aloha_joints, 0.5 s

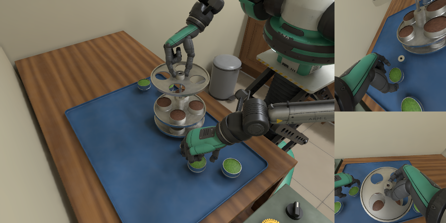R joints 119 41 -102 116 62 -65 116, 533 -16 1039, 16 47 -87, 94 -34 -1, 12, tips 15 27 124, 15 62 125, 7 45 63, -10 43 56, -22 41 51. L joints 112 52 -119 96 98 -35 0, 574 175 886, -1 0 -100, -76 64 1, 42, tips 15 -8 124, 15 -86 125, 6 -43 74, -10 -40 66, -22 -40 59. Torso joints 229. Camera 814 461 1410, -32 -64 -69, -89 45 -1
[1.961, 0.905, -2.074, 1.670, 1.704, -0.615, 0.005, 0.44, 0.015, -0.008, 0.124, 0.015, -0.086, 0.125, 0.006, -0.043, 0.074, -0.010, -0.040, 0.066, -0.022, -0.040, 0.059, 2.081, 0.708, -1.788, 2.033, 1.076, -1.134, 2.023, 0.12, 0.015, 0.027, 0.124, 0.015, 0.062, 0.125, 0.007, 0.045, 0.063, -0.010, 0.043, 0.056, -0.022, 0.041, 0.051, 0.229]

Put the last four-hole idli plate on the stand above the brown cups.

[1.965, 0.907, -2.073, 1.673, 1.703, -0.619, 0.007, 0.44, 0.015, -0.008, 0.125, 0.015, -0.086, 0.125, 0.006, -0.043, 0.073, -0.010, -0.040, 0.066, -0.021, -0.039, 0.058, 2.096, 0.703, -1.801, 2.043, 1.080, -1.130, 2.036, 0.00, 0.017, 0.045, 0.119, 0.018, 0.045, 0.119, 0.007, 0.045, 0.062, -0.010, 0.044, 0.055, -0.021, 0.041, 0.051, 0.228]
